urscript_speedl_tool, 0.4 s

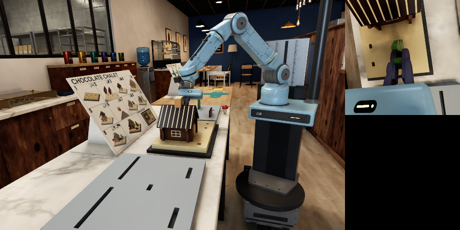R 37 209 871, -20 71 -68, -96 0 28, 7. Base. Camera 1132, -1 27 96, 100 5 0

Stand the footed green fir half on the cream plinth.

speedl(in_tool([-0.005, 0.000, 0.007, -0.02, 0.00, 0.02]), a=5)
rq_move(228)
set_base([0.000, 0.000, 0.000])
